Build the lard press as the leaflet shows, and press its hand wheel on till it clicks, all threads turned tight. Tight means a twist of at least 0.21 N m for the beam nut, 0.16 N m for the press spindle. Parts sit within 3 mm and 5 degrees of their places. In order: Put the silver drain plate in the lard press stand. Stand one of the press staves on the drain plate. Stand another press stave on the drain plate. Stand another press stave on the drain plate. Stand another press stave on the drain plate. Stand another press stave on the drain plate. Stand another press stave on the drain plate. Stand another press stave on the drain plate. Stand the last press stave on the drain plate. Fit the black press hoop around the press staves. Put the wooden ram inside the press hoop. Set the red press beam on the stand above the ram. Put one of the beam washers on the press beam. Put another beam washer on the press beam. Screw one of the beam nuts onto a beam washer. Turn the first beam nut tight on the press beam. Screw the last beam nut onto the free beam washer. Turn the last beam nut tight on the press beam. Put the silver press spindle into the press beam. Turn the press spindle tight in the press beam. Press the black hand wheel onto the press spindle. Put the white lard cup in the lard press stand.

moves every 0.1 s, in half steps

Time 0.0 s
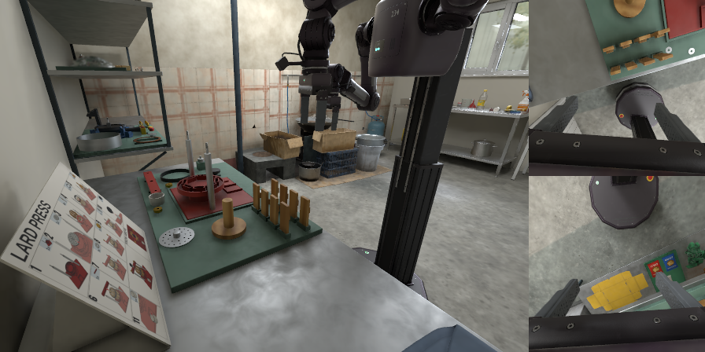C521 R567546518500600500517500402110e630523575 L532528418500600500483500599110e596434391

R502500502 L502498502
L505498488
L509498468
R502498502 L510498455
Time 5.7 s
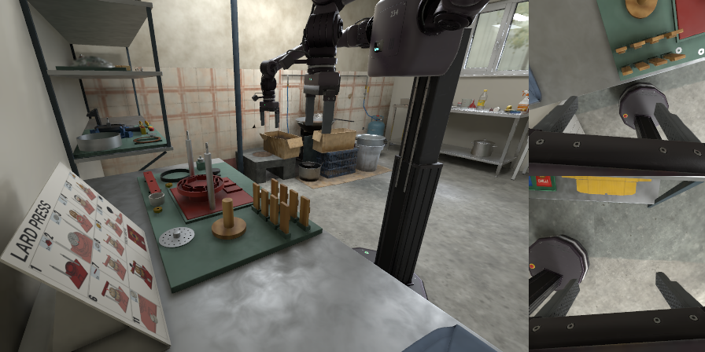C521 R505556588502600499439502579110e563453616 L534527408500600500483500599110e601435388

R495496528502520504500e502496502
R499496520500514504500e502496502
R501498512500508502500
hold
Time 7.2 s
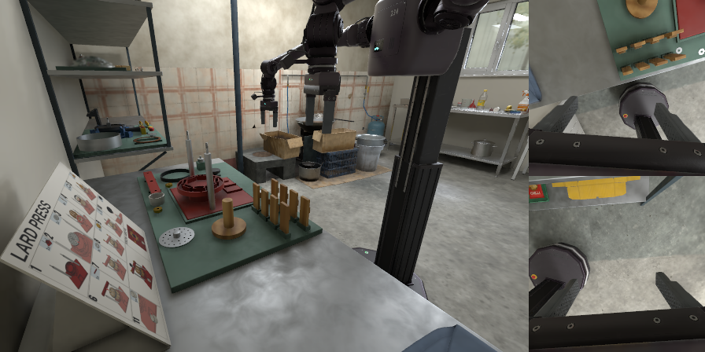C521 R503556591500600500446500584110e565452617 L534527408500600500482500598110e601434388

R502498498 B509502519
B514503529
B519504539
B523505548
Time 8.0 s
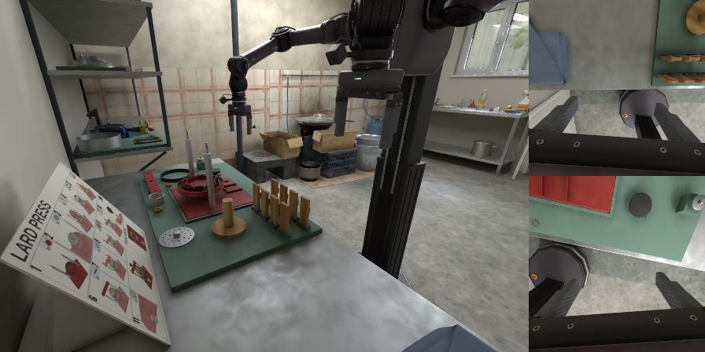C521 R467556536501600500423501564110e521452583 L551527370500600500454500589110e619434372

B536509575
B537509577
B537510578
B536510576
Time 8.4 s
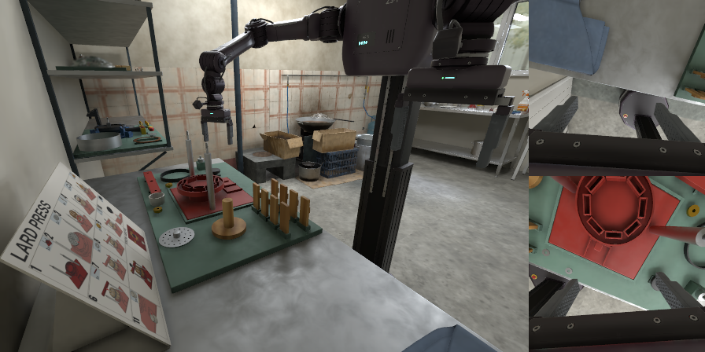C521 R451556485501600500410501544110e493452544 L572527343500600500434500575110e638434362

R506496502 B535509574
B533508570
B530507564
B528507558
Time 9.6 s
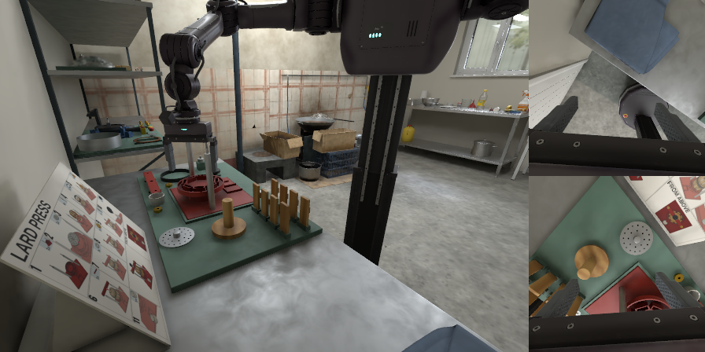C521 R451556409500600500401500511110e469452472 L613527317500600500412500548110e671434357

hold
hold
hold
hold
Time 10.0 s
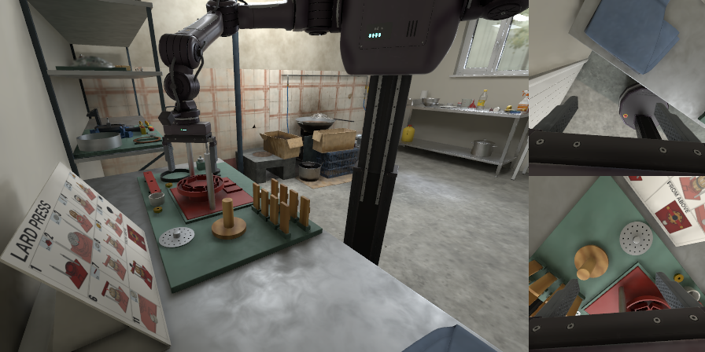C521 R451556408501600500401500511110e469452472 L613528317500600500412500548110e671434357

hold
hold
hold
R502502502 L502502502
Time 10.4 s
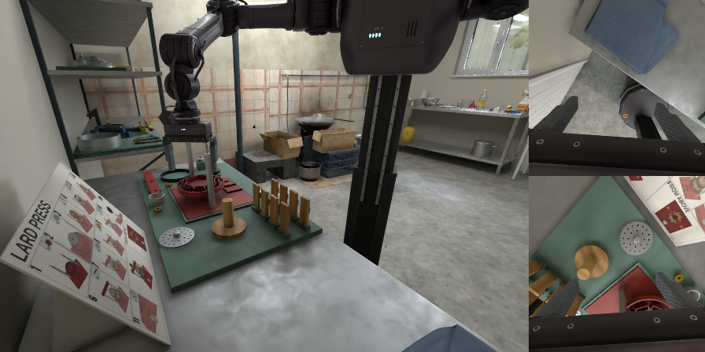C521 R451556408500600500401500511110e469452472 L613527317500600500412500548110e671434357

R502512500e502516490 L502512500e492514496
R502528500e502532492 L502528502e492530496
R502540502e502540490 L502542502e492540496
R502546502e501542488 L500546502e490542496
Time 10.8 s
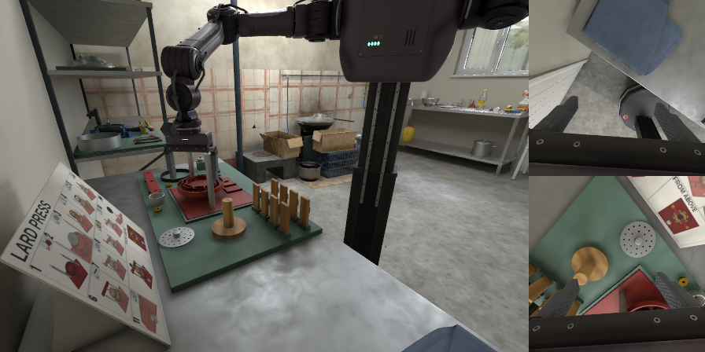C521 R451563408500600500401500511110e469457472 L613535317500600500412500548110e671440357

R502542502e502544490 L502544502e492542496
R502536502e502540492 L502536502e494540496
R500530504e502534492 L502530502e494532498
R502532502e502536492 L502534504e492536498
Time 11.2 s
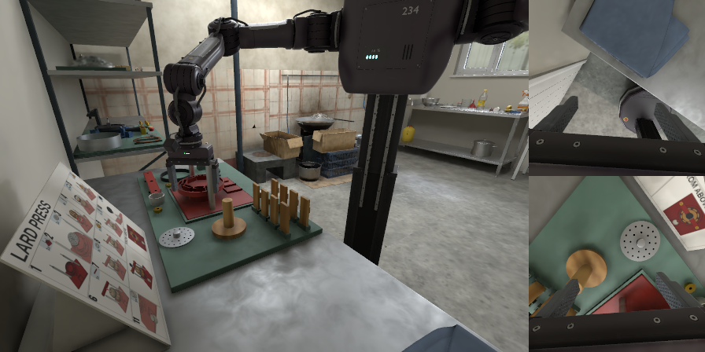C521 R451572408500600500401500511110e469466471 L613544317500600500412500548110e671448357

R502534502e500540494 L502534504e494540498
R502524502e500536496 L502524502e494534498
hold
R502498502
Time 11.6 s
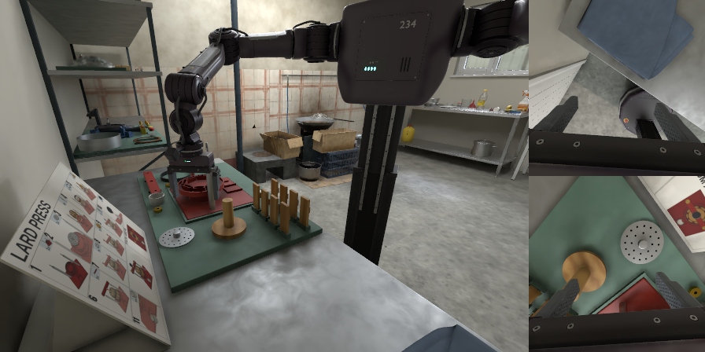C521 R451576408500600500401500511110e469472472 L613548317500600500412500548110e671455357

hold
hold
hold
R473514485
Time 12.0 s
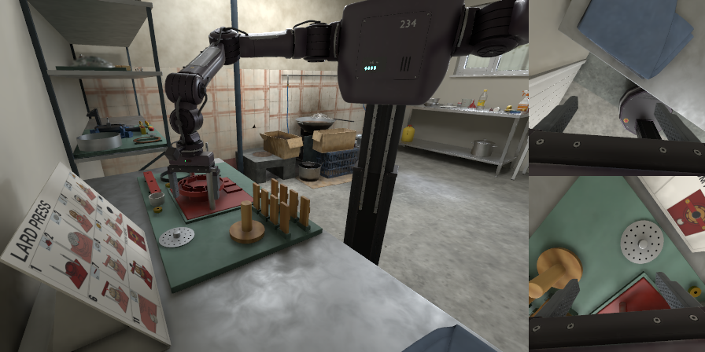C521 R450577408501600500401500510110e469472472 L613548317500600500412500548110e671455357

R445532472500498500500
R437562469
R443586471500498502460
R465586482498500502460 L502500502
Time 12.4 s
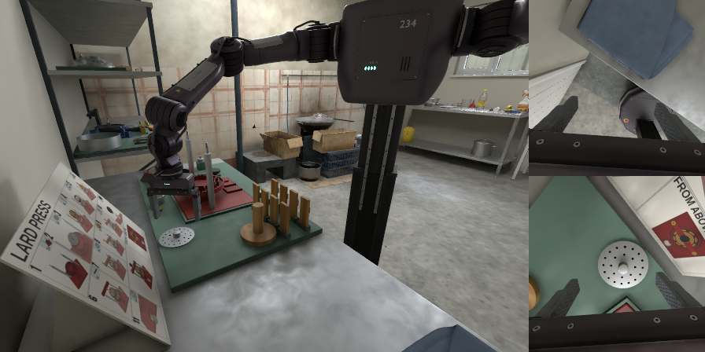C521 R437592401501600501400501509110e473481455 L613548317500600500412500548110e671455357

R486568493498500502460
R498536502
R504510504498500502460
R502498504500500500460
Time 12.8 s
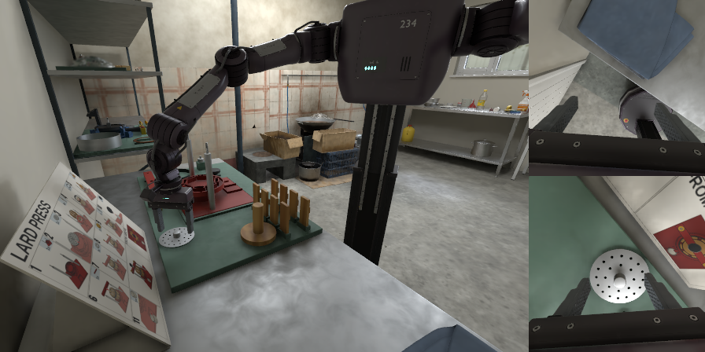C521 R436599400500600500400500509070e477488450 L613548317500600500412500548110e671455357

R502498504500500500460
R502498500500500500470
R502498502
hold
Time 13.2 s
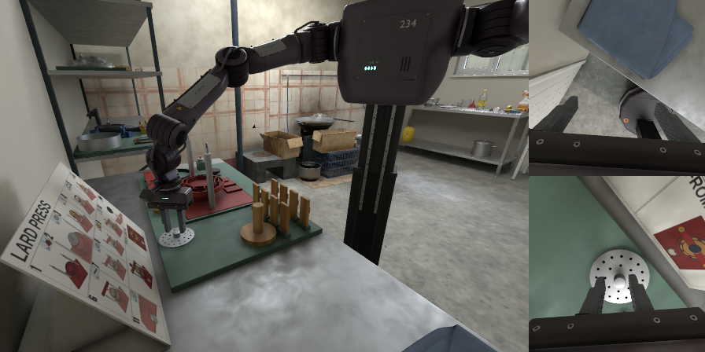C521 R436599400500600500400500509033e477488449 L613548317500600500412500548110e671455357

hold
hold
R502498504
R500500506
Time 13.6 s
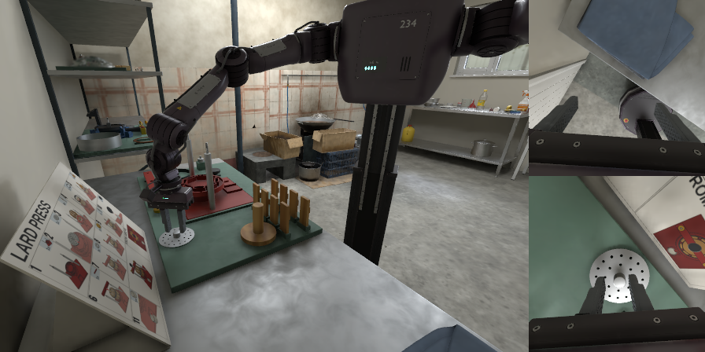C521 R436599400500600500400500509033e477488449 L613548317500600500412500548110e671455357

R500500508
R500500510
R500500508498502502500
R500500508
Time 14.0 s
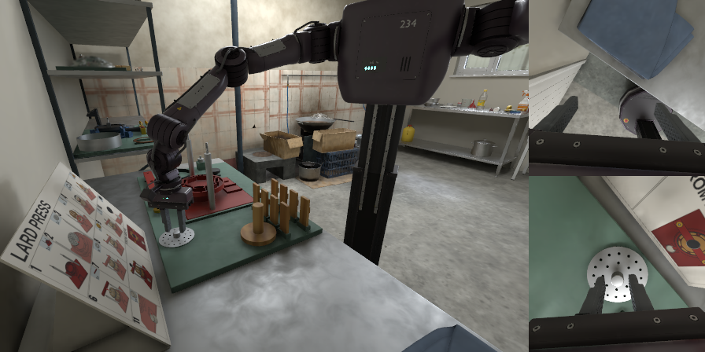C521 R435600401499600499401500510033e476488450 L613548317500600500412500548110e671455357

R502500508
R502502506
R502504504
R502506504
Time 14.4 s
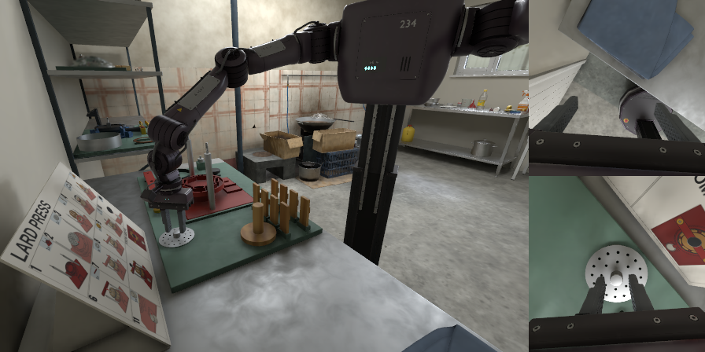C521 R435601402499600499401500510033e476489451 L613548317500600500412500548110e671455357

R502514504
R504522504500500500467
R504516502
hold
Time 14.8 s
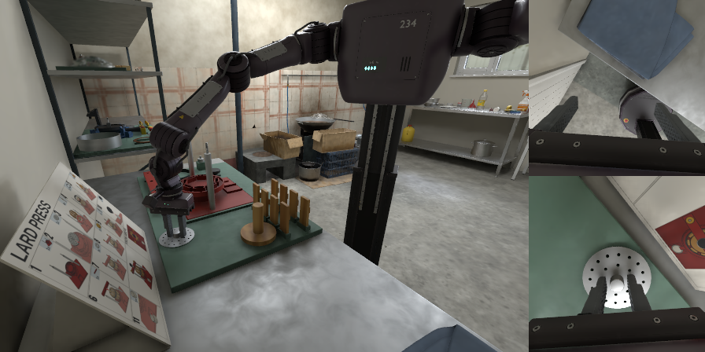C521 R435605402500600500401500510022e478492449 L613548317500600500412500548110e671455357

hold
hold
hold
R502490504
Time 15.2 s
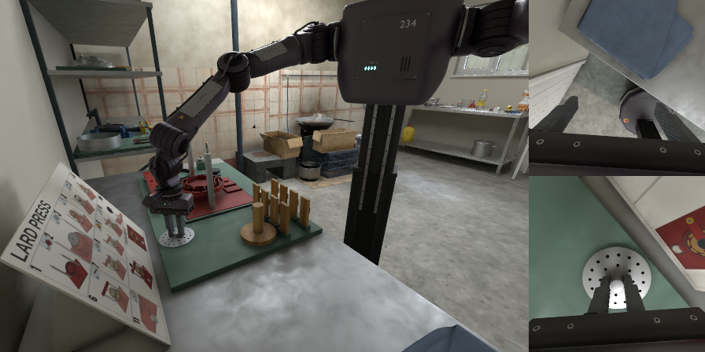C521 R435605402500600500401500510019e478492449 L613548317500600500412500548110e671455357

R502460504500502500500
R504422504500504500500
R506392506500506500500
R510374508500512500500
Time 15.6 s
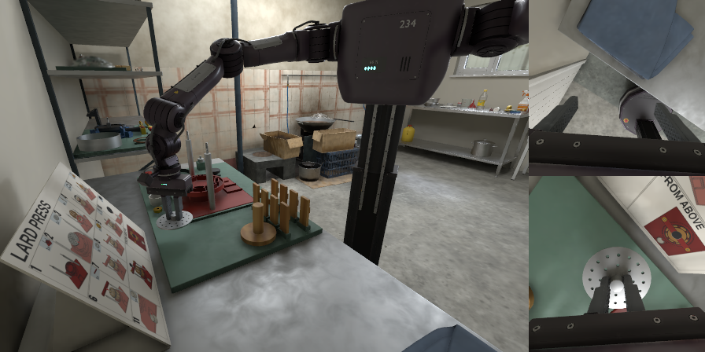C521 R435587403499600500401499514019e473482457 L613548317500600500412500548110e671455357

R514368509500518500500
R517370511500522498500
R519374511500528498500e494448534 Le492502496
R521378513500534500500e499442526
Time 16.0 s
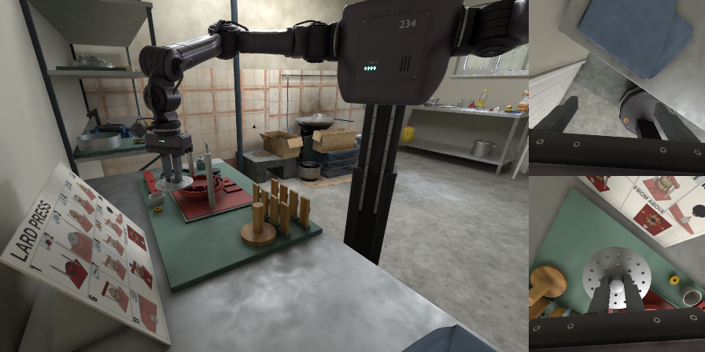C521 R439559405499600499405500533019e469469469 L613548317500600500412500548110e671455357

R523398515502536500500e501448522
R523424515502532500500e503462514
R514458509500518498500
R504486504500506498500
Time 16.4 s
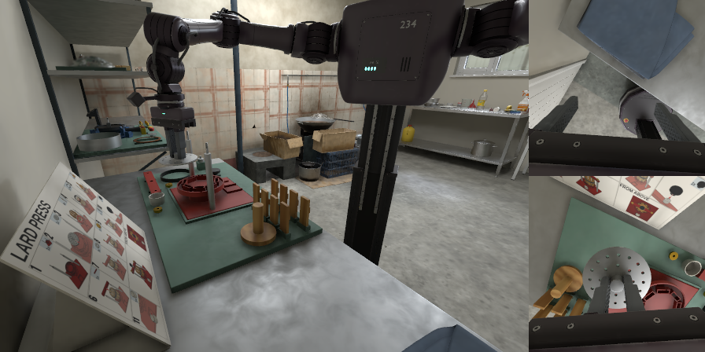C521 R442546408500600500413500550019e469460475 L613548317500600500412500548110e671455357

hold
R502498500
B500500499
B500500491
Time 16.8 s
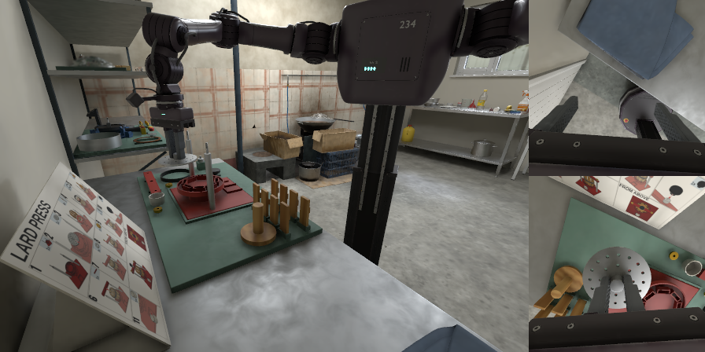C521 R442546408500600500413500550019e469460474 L612548317500600500412500548110e671455357

B500500475
B500500458
B500500446
B500500438
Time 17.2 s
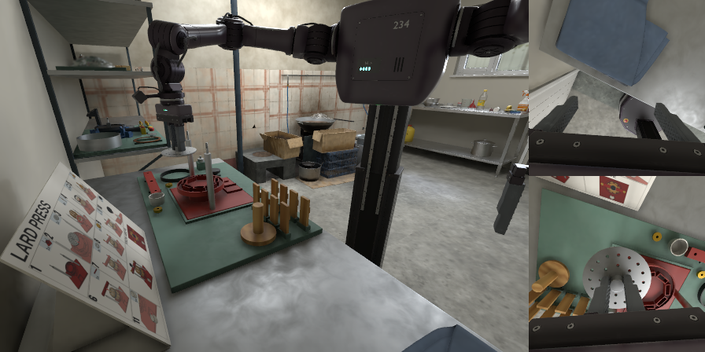C521 R435546430500600500421500561019e471460490 L592548316500600500420500560110e658455350

B500499436
B500499439
B500500447
B500500459
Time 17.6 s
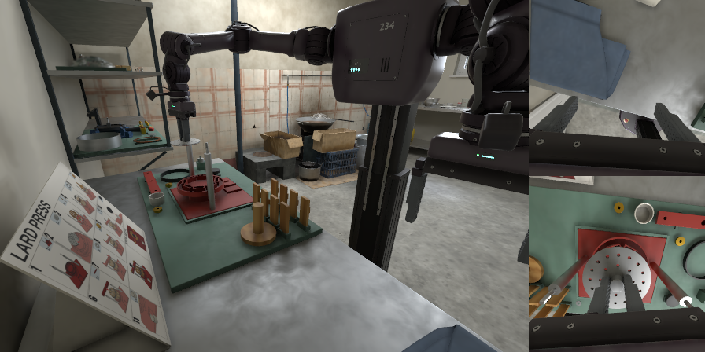C521 R430547461500600500433501575019e477460514 L564548321500600500432500573110e635455341

B500500475
hold
hold
hold
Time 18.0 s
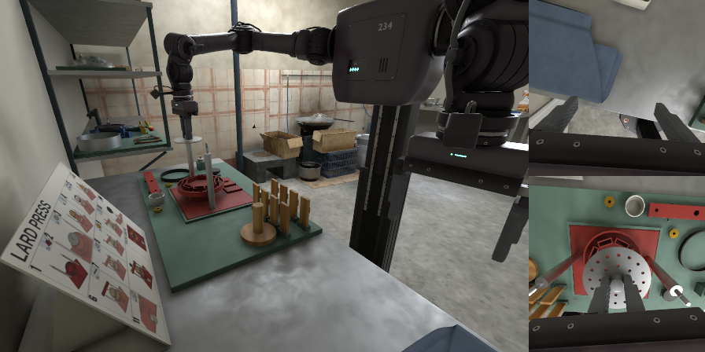C521 R431546465500600500435500576019e479460519 L561548322500600500434500575110e629455340

hold
hold
R514520509500520500500
R529548513500540500500
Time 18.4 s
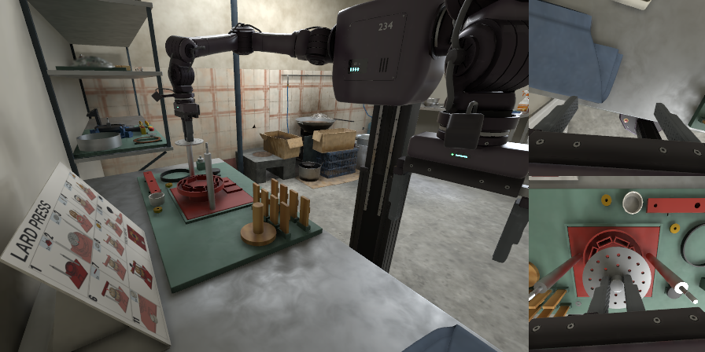C521 R433550466500600500444500583019e479461520 L561548322500600500434500575110e629455340

R533576515500544500500
R529592513500540500500
R522600509500532500500
R516598505500522500500
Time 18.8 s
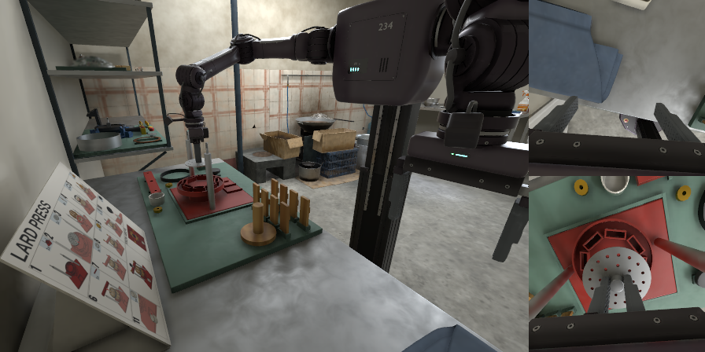C521 R438571469500600500469500595019e479469522 L561548322500600500434500575110e629455340

R510582504500512502500
R506558502
R504528502
R504504502500500500500
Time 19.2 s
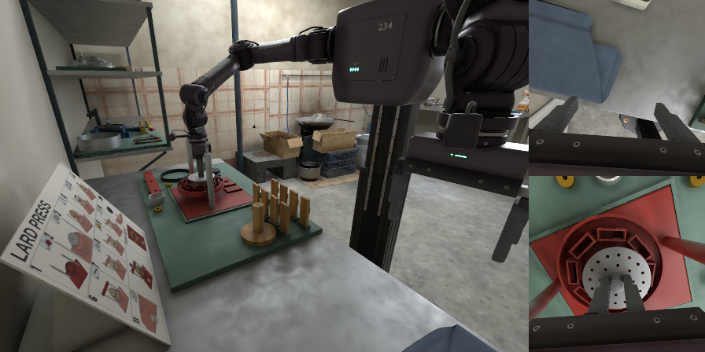C521 R438583469500600500472500596019e479474519 L560548322500600500434500575110e629455340

hold
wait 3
R502496500
hold
R502496500
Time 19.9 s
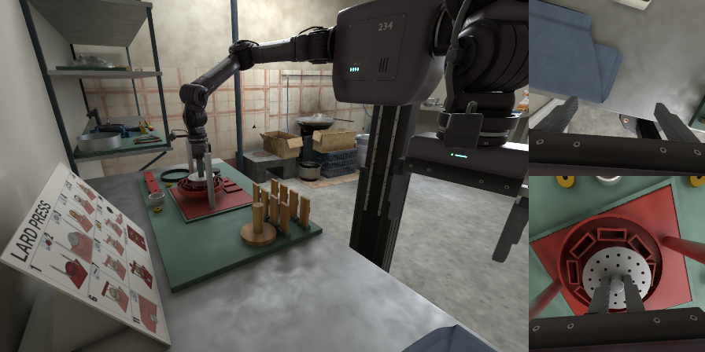C521 R438583469500600500472500596019e479474519 L561548322500600500434500575110e629455340

Re495498488
hold
hold
R504496498
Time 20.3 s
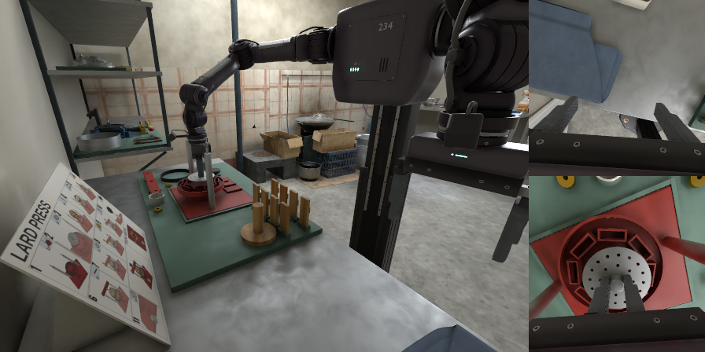C521 R438583469500600500472500596019e478474518 L561548322500600500434500575110e629455340

R502498496
R502498494
R502498494
R502500494
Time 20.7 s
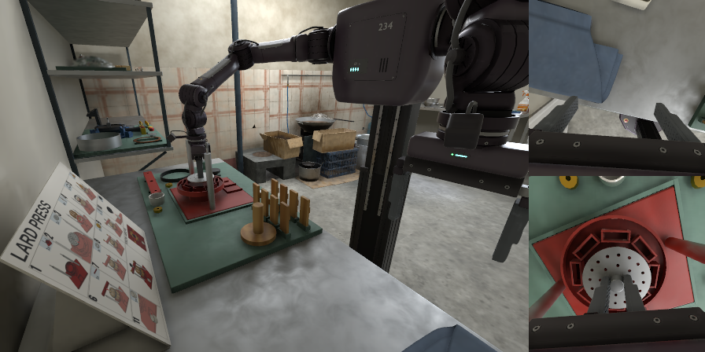C521 R438583467500600500472500596019e478474517 L561548322500600500434500575110e629455340

R502500494
R500500496
R502502498
R502506500
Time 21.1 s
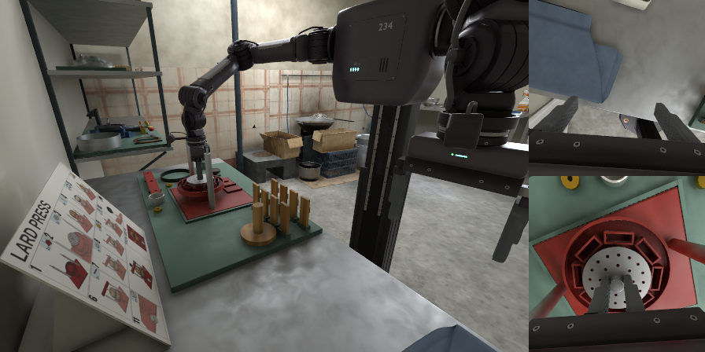C521 R438585466500600500472500596019e478475516 L561548322500600500434500575110e629455340

R502512502
R504520502
R502526502
R502516500
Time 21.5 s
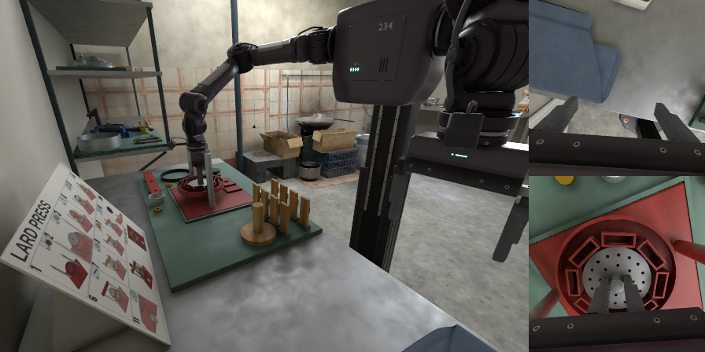C521 R438590466500600500472500596019e478477514 L561548322500600500434500575110e629455340

R502502500
hold
hold
R502500502500500500512
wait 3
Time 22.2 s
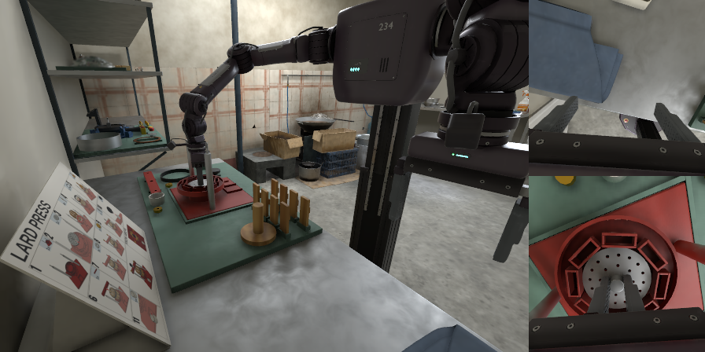C521 R438590466500600500472500596021e478478513 L561548322500600500434500575110e629455340

hold
hold
R504480502500500502493
R504450502
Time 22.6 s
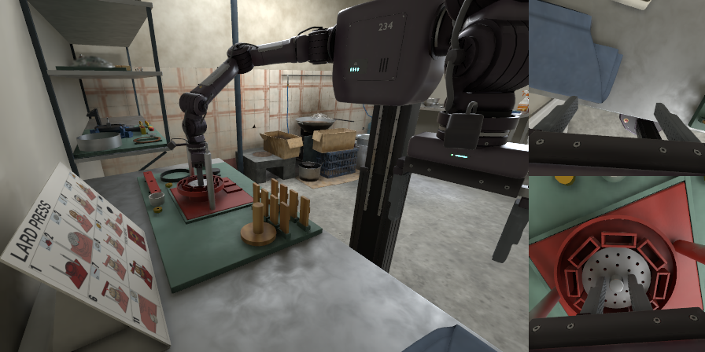C521 R438589466500600500472499596031e478477514 L561548322500600500434500575110e629455340

R522430501498512500500
R554428506500528500500e512470545
R584440506500544500500e516476551
R602458499500556498500
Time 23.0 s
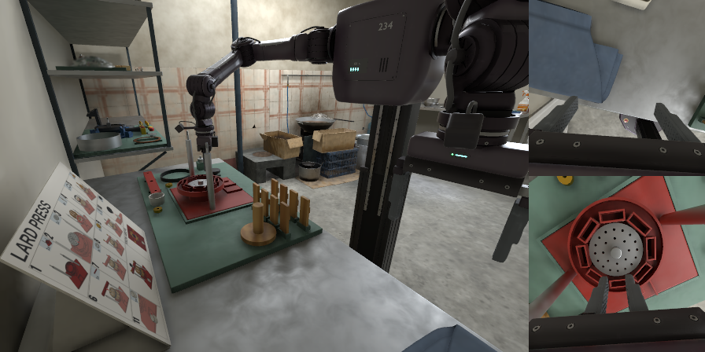C521 R448574467499600500492500600024e481471526 L561548322500600500434500575110e629455340

R607474485500564498500
R609488473500568498500
R604496459500570498500
R598502445500570500500
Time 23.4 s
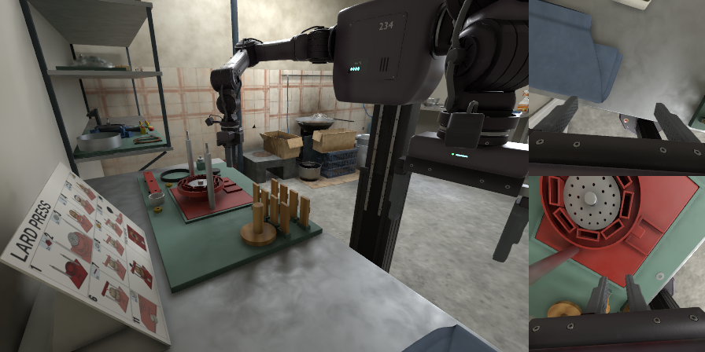C521 R472571462500600500542501591024e482472529 L561548322500600500434500575110e629455340

R589510434500568500500
R581516426500566498500e472514413
R563520431500554498500
R542524446500540500500
